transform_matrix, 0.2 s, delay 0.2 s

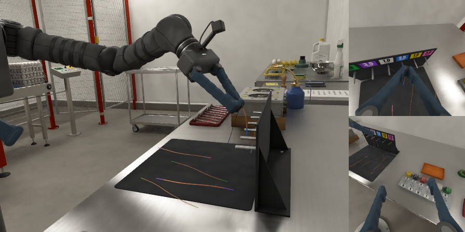R 494 -332 193, 74 18 -65, 36 -92 17, 124. L 805 3 165, 62 -41 -67, -55 -83 0, 0. Camera 805 -610 299, -22 95 -25, 98 21 -5
right matrix: 0.563 0.365 0.741 0.494 0.360 -0.916 0.177 -0.332 0.744 0.168 -0.647 0.193; gripper: 0.124
left matrix: 0.560 -0.555 0.615 0.805 -0.370 -0.832 -0.413 0.003 0.741 0.004 -0.671 0.165; gripper: 0.000

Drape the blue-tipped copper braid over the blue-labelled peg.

right matrix: 0.563 0.365 0.742 0.494 0.360 -0.916 0.178 -0.332 0.744 0.167 -0.647 0.193
left matrix: 0.557 -0.551 0.622 0.835 -0.367 -0.835 -0.411 -0.002 0.745 0.001 -0.667 0.139
